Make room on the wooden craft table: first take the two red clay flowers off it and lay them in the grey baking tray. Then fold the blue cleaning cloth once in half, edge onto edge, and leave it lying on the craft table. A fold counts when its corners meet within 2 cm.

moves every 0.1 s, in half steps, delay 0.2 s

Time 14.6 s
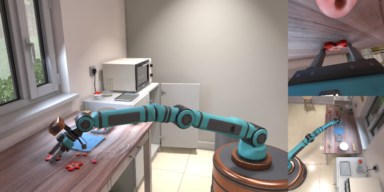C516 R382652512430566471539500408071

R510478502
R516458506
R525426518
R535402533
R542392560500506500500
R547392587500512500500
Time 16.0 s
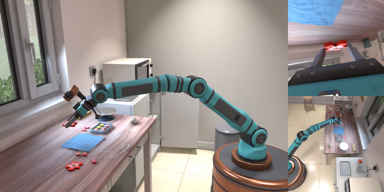C516 R397621547425566492510499400071

R546476641501554502500
R544484638500554500500
R544490633502556499500
R544492631502556499500
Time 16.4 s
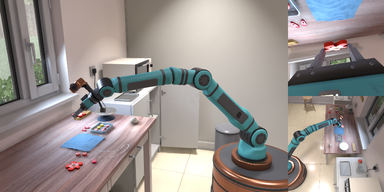C516 R404616569425565513482499402071

R545494629502556499500
R544496627502556499500
R544496627502556499500
R545496624502556499500
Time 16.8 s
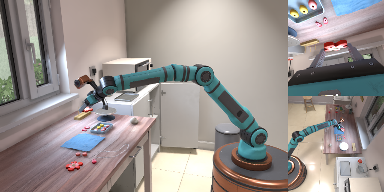C516 R410616589433566534455499411071

R544498622502554499500
R546498622502554499500
R546498622502554499500
R547498623502556499500
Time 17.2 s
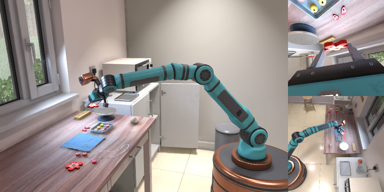C516 R416615608445566551432500427071

R548498621500556500500
R549498623500556500500
R549496625500556500500
R549496625502556499500
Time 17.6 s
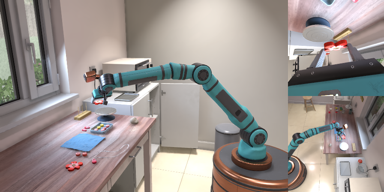C516 R423616627461566565414500449071

R551496628502556499500
R552498630502554499500
R554498636502554499500
R556498639502554499500
